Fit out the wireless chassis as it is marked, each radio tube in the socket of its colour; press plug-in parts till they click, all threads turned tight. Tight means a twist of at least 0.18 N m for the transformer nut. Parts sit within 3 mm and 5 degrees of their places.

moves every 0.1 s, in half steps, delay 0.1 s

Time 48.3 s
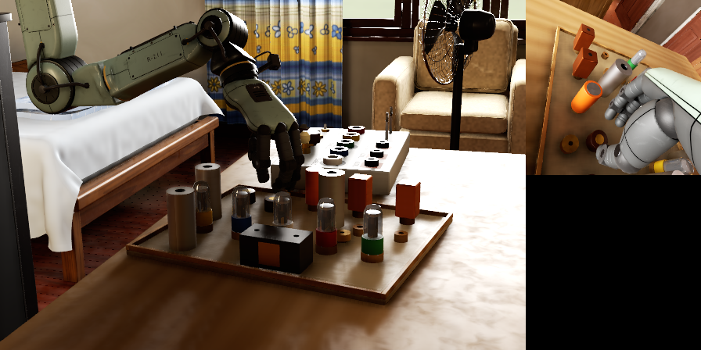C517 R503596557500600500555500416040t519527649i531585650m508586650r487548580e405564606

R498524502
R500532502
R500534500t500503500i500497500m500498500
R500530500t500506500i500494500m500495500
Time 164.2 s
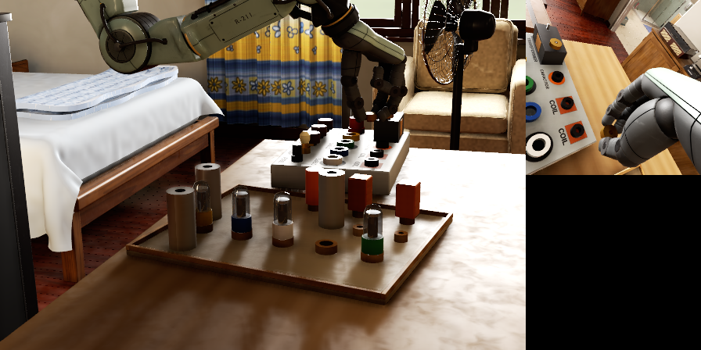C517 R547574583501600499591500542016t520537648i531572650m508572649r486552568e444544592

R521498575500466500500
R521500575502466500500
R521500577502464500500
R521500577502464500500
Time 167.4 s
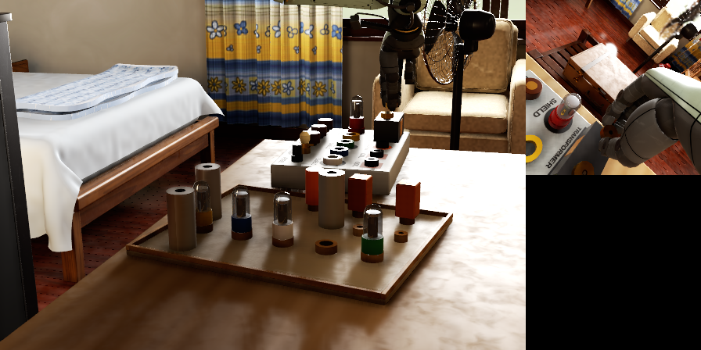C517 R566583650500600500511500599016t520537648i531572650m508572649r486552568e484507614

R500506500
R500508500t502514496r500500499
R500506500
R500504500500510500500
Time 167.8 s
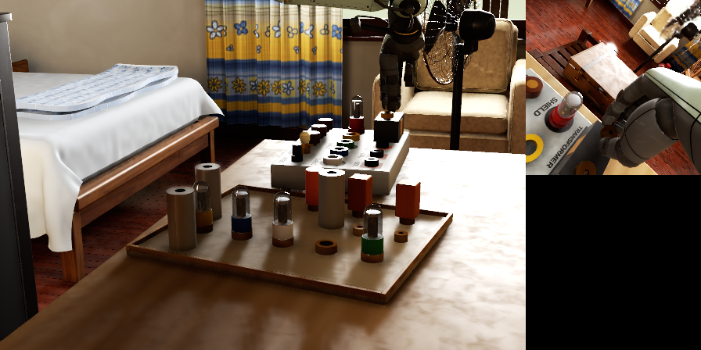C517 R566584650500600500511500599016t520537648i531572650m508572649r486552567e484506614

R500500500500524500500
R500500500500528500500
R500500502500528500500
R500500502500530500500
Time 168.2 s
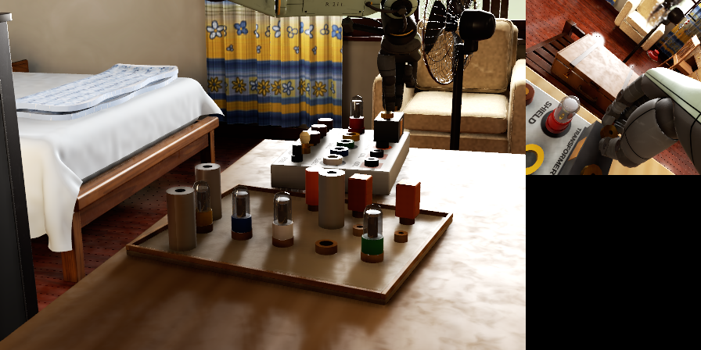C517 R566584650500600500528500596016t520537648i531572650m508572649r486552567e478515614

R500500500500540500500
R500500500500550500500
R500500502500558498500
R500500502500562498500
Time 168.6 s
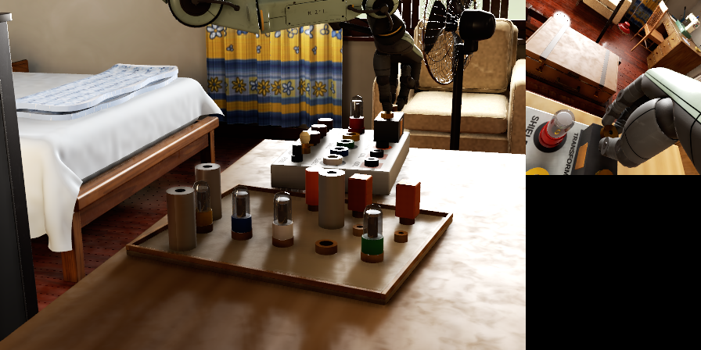C517 R566584650500600500558500582016t520537648i531572650m508572649r486552567e469526614

R500500500500564500500
R500500502500564500500
R500500502500562498500
R500500502498560498500
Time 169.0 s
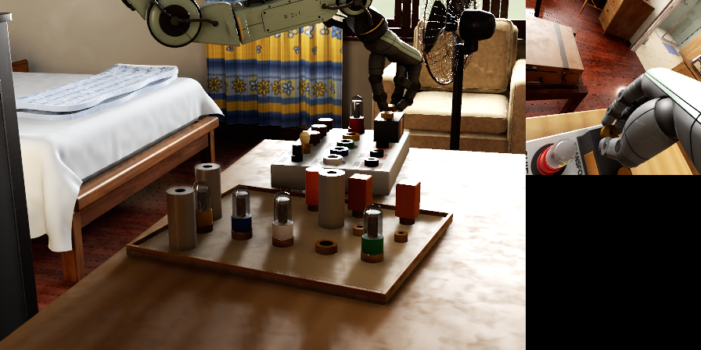C517 R566584650500600501589500545016t519537648i531571650m508572649r486552567e458536618

R500500502498560500500
R500500502500560500500
R500500502498560500500
R500500502498560500500
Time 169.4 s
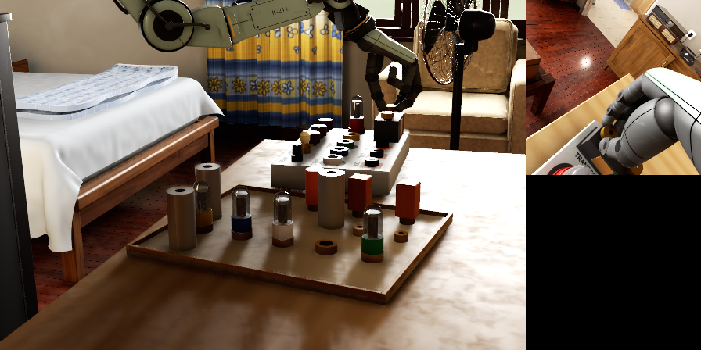C517 R566584650500600501600500500016t519537648i531571650m508572649r486552567e453538622

R500500502498560500500
R500500502498564500500
R502500502498568500500t504514496i499492497
R500500502498568502500
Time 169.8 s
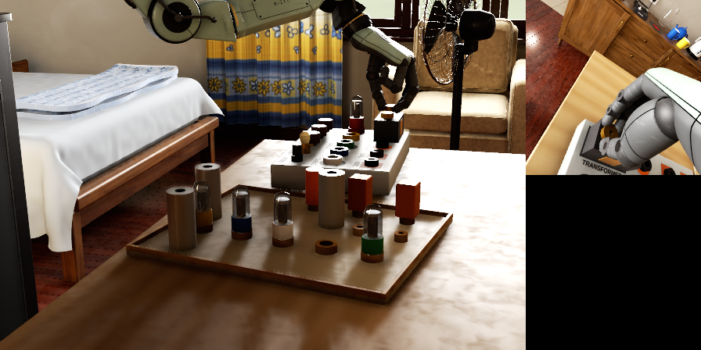C517 R566584650501600500588499453016t519537648i531571650m508572649r486552567e455535629

R500500502498568502500
R502500502498562502500
R500500502498552502500
R500500502500544500500
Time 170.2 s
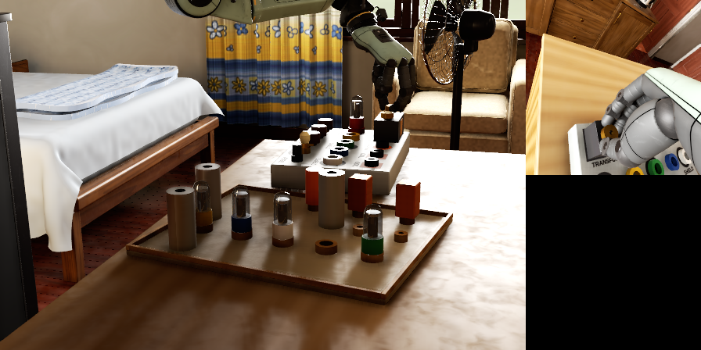C517 R566584650500600500556500417015t519537648i531571649m508572649r486552567e465524638

R500500500500536500500
R500498500498520502500
Rt505514496i498492498
hold
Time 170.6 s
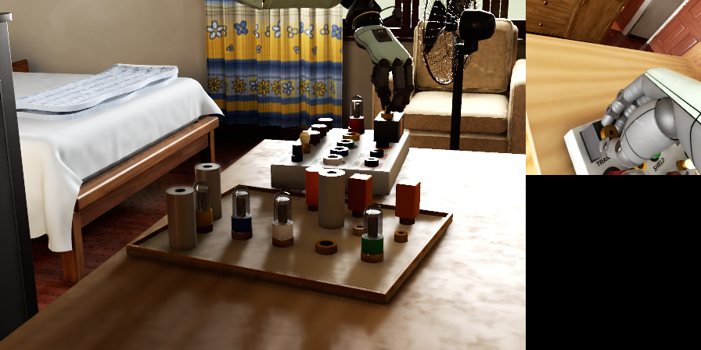C517 R566584650501600500537499407015t519537648i531571650m508573649r486552567e472514642

hold
Rt503509498i499494498m500496499
Rt500502500i500499500m500499500
R500502500t499500500i500500499m500501500
R500502500t499500500i500501500
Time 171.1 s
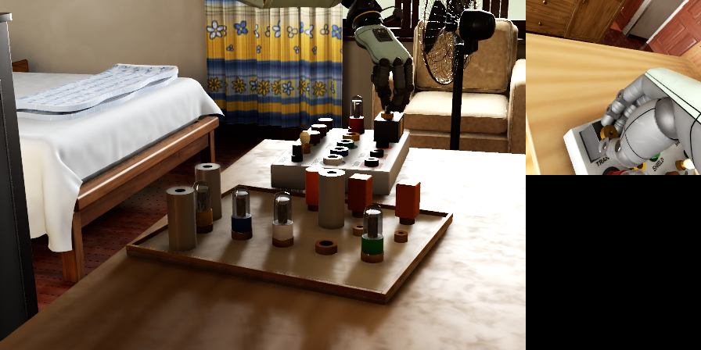C517 R566584650500600499537499407017t519536649i532572650m508573650r486552567e473513643

Rt500500499i500501500m500501500
Rt500499500i500501500m500501500
Rt500496500i500504500m500504500
Rt501494500i499507500m500507500r500498505
Rt501496500r500497507
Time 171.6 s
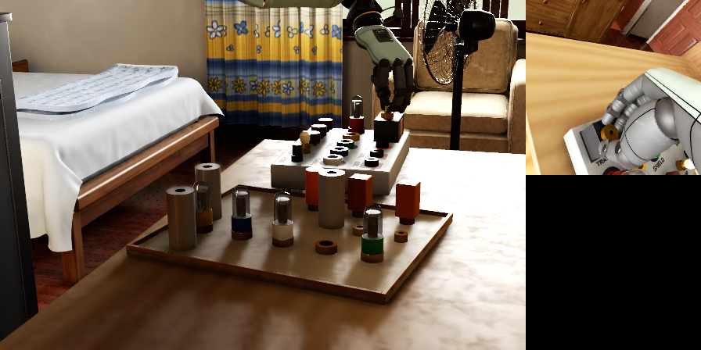C517 R566584650500600499537499407024t519533649i532575650m508577650r486552567e473513643

Rt500499500m500502500r500498509
R500500500500496500500t500502500r500499507
R500500500500478500500
R500502500500464500500t500501500r500500503
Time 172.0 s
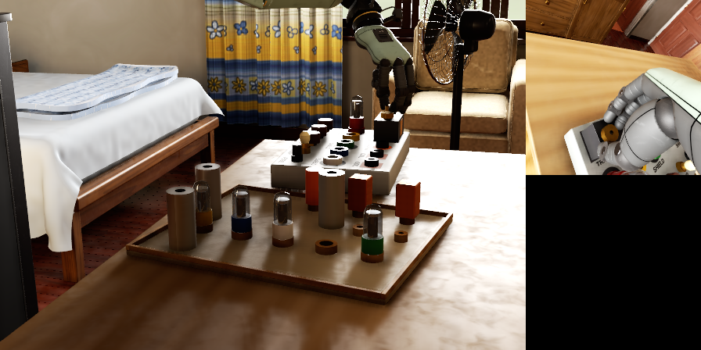C517 R566584650500600499541500409030t520531648i531580650m508580650r487549578e473513642

R498502498500458500500
R498500498500448500500
R500502498502438500500
R500500498502434500500
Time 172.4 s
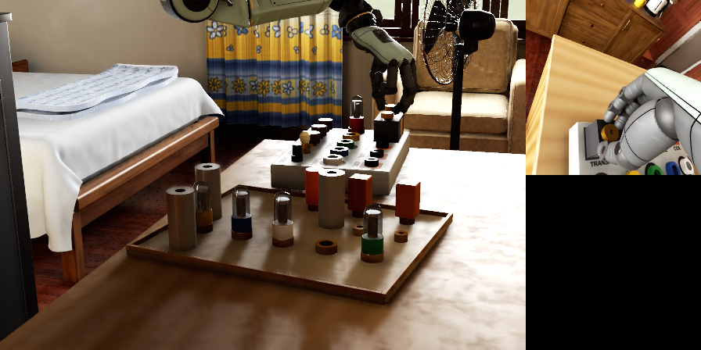C517 R566585650500600499571500430029t520532649i531580650m508580650r487549580e463526637

R500500498500432500500
R500500498500434500500
R500500498502436500500
R500502498502438500500
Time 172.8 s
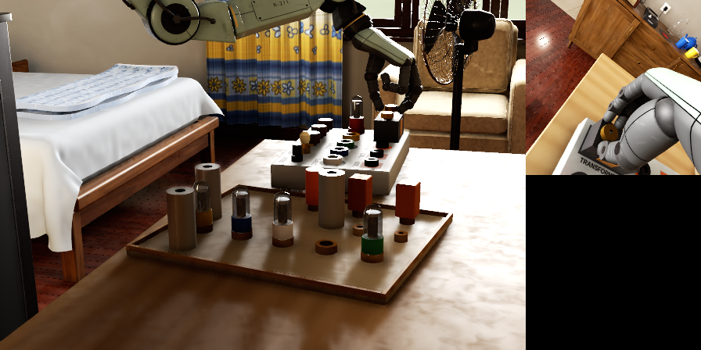C517 R566585650500600499597500474029t520532649i531580650m508580650r487549580e455536628

R500502500502438500500
R500500500502438500500
R500498500502440500500
R502500500502440500500
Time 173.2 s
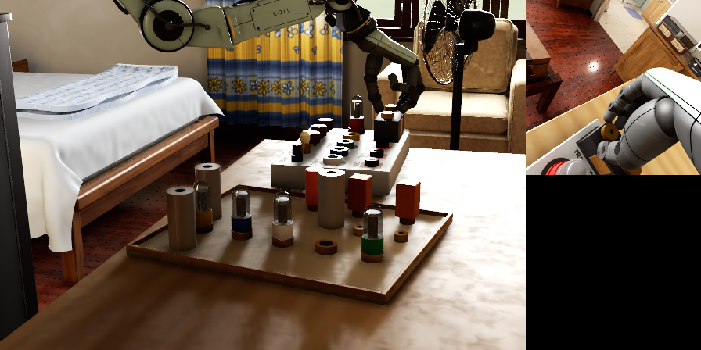C517 R566585650501600499598500521029t520532649i531580650m508580650r487549580e453538622

R502500498502440502500
R502500498502438502500
R500500500502436502500
R500500500500436502500
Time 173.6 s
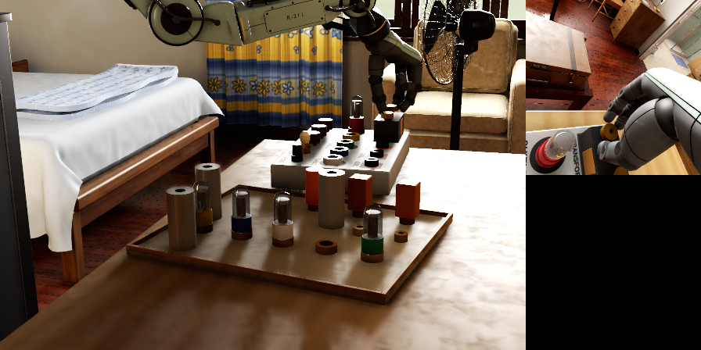C517 R566585650501600500577500564029t520532649i531580650m508580650r487549580e459535617

R502500500500436502500
R500500500502440502500t500502500i500497500m500498500
R500498498502450502500t500504500i500494500m500495500
R500498498500460502500t500504500
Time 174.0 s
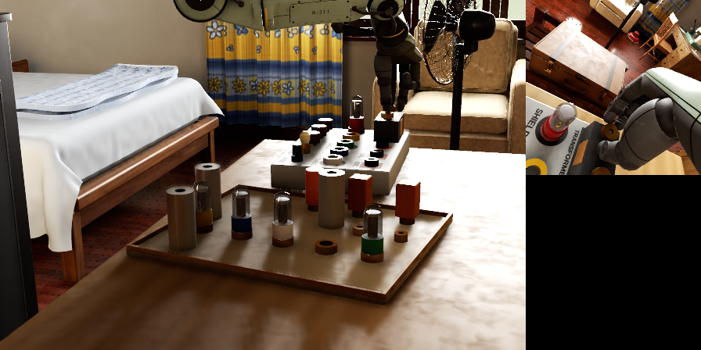C517 R566585650501600500540499592027t520533648i531578650m508579650r487549580e471524614

R500498500500464502500t500504500i500496500m500496500
R500498500500472500500t500499500i500498500m500499500
R500500500500486500500t500505499i499496499m500497499r500500499
R500502498500502500500t501514496i499493497m500494497r500500496
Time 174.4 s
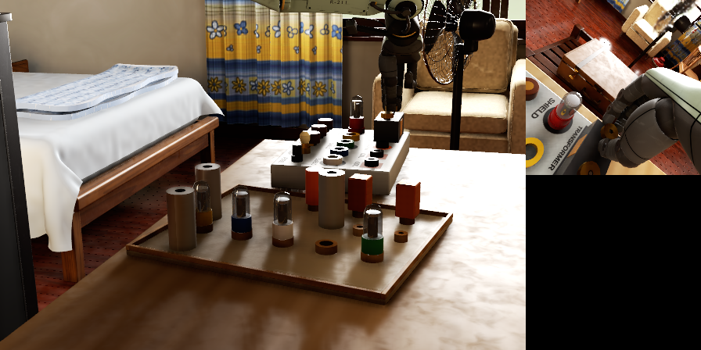C517 R566585650500600500517500599020t520535649i531575651m508575650r487549580e481511613

R500500498500518500500t501519494i498490496m499492496
R500500498500530500500r500500496
R500498500500536500500t502518495i498489497m500492497r500500497
R500498500500542500500r500500497
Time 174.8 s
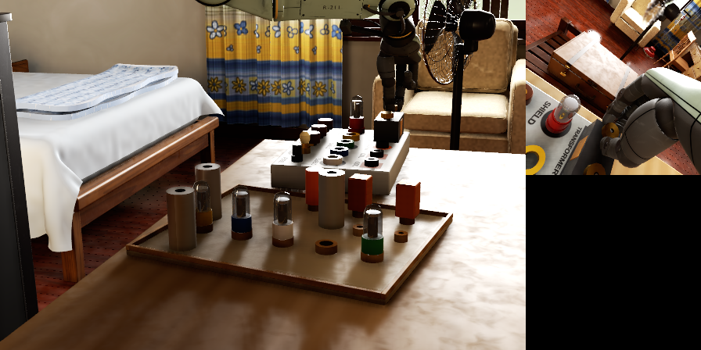C517 R566585649500600500532500595015t519539648i531574650m507573648r487549575e477517613

R500498500500552500500t503517495r500501497
R500498502500562500500r500501497
R500498502500566498500t503515495i498490497m499493498r500501497
R500500500500564498500t503514496i498491497m500494498r500501497
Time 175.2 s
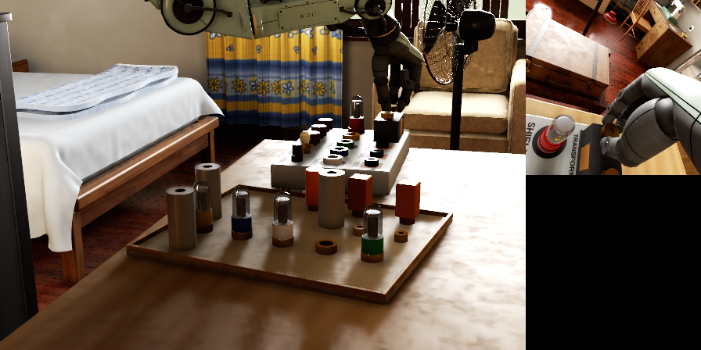C517 R566585650500600501568500573015t519539648i531573650m508573649r487550571e465530615

R500500502500562500500t503513496i498492497m500495498r500501497
R500500502498562500500t503512497r500501498
R500498500498562500500t503511497i499493498m500496499r500501499
R500498500500560500500t503512497
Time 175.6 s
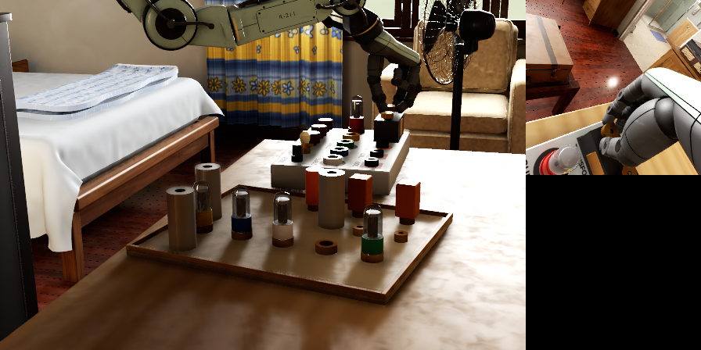C517 R566585650500600500595500533016t519538648i531573650m508573649r486551568e455537619

R500500502500560500500
R500500502498562500500t502511497
R500500502498562500500t502510497i498494498m500497499
R500500502498564500500t502509498m500498499
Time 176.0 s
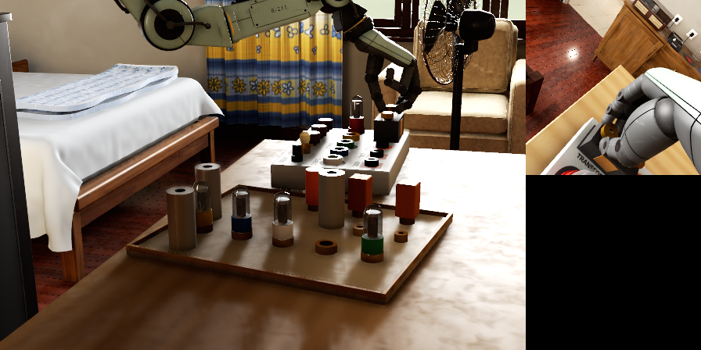C517 R566585650500600500599500486016t519538648i531573650m508573649r486552567e453538624

R500500502498566500500t502508498i499496499
R500500500500566500500t503509498
R500500500500566500500i499495499
R502500500498566502500t503510497
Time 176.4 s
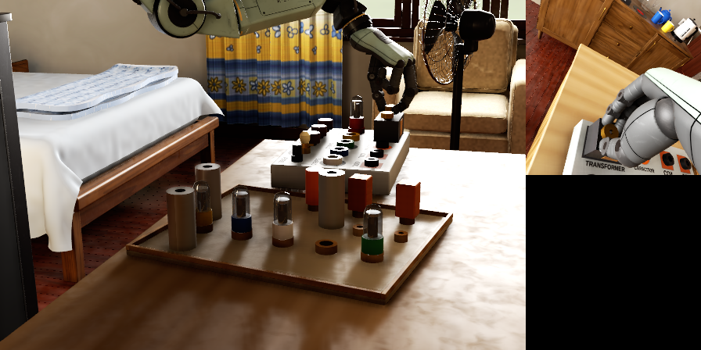C517 R566585650501600501580500440017t519537648i531573650m508573649r486552567e457533632

R502500500498562502500
R500500502498550502500t503508498i499497499m500498499
R500500500500540502500t503509498
R500500500500536502500t503510497i499496498
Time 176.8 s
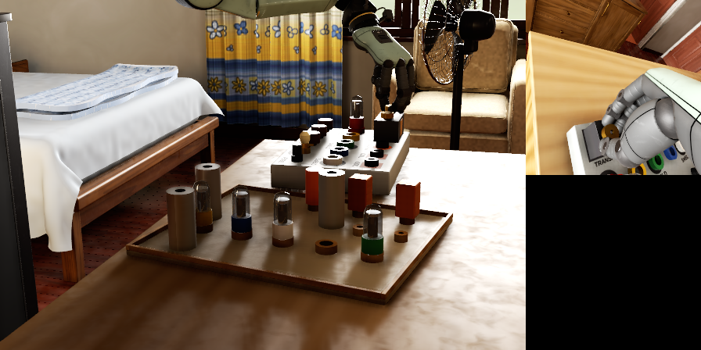C517 R566585650501600500548499412016t519537648i531572650m508573649r486552567e468521640

R500500500500528502500t503511497i499495498m500496498
Rt503513496i499494498
R500498498t503517495i499492497m500493497
Rt503518494
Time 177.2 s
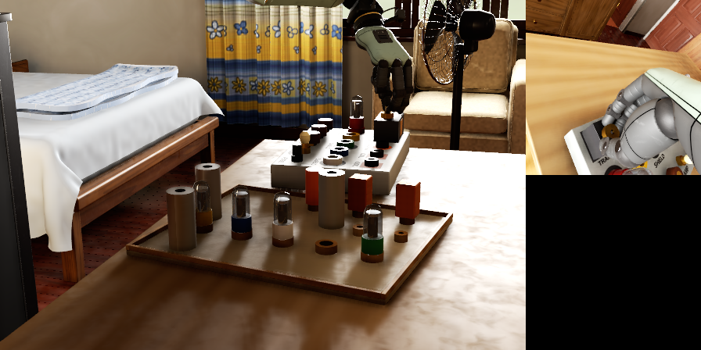C517 R566585650500600500534500406016t520538648i531572650m508573649r486552567e474510643

Rt503519494i498491497m500492497
Rt502511498i499495499m500496499
R500496498t500501500i500499500m500499500
R500498498500494502500t500499500i500501500m500501500
R500500500500480502500
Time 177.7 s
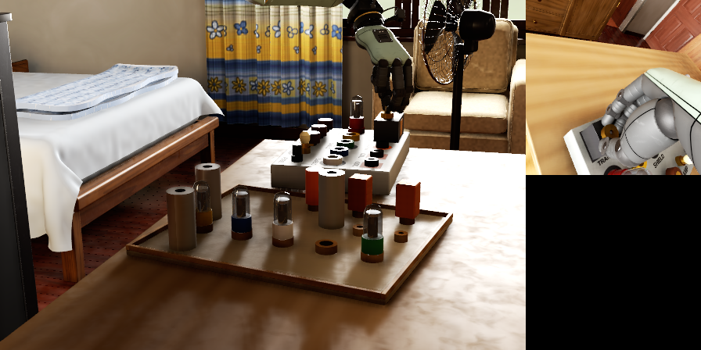C517 R566585650500600500534500406017t520537649i531572650m508574650r486552567e474511643

R498500500500468500500t500500499i500501500m500501500
R498502498500464500500i500502500m500501500
R498502498500456500500t500497500i500504500m500504500
R498502498500446500500t500497500m500504499
